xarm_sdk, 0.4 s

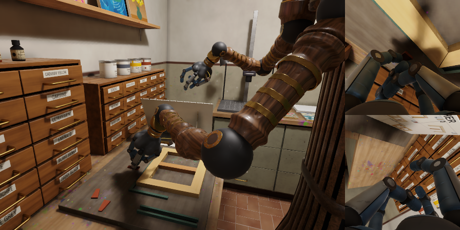R 586 -392 1207, 59 -17 -79, 76 -22 61, 6, tips 0 34 122, 35 0 179, 0 60 179, -35 0 179. L 710 119 932, 47 -1 -88, -88 0 -47, 0, tips 0 -33 118, 13 0 176, 0 4 157, -14 0 176. Base. Camera 331 886 1423, 26 -92 -29, -96 -28 2
right.set_servo_cartesian([586.1, -392.4, 1206.6, 142.1, -0.1, 73.6])
right.set_gripper_position(25)
right.move_thumb(0.0, 34.3, 121.6)
right.move_index(34.9, 0.1, 179.1)
right.move_middle(0.0, 59.7, 178.8)
right.move_ring(-34.7, 0.4, 178.6)
left.set_servo_cartesian([709.7, 118.6, 931.8, -151.8, -0.2, -90.4])
left.set_gripper_position(0)
left.move_thumb(0.0, -33.0, 118.4)
left.move_index(13.0, -0.2, 175.8)
left.move_middle(0.0, 3.8, 157.3)
left.move_ring(-13.5, 0.2, 176.0)
base.move(0.0, 0.0, 0.0)

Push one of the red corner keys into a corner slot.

right.set_servo_cartesian([585.9, -392.5, 1206.7, 142.1, 0.0, 73.6])
right.set_gripper_position(27)
right.move_thumb(0.0, 34.2, 121.2)
right.move_index(35.2, -0.1, 178.3)
right.move_middle(0.0, 59.7, 179.0)
right.move_ring(-35.3, 1.0, 178.5)
left.set_servo_cartesian([649.2, 122.7, 938.0, -151.9, -0.2, -90.4])
left.move_thumb(0.0, -34.5, 121.4)
left.move_index(-1.5, -0.2, 166.4)
left.move_middle(0.0, 13.6, 149.7)
left.move_ring(2.4, 0.2, 166.0)
base.move(0.2, 0.1, 0.0)
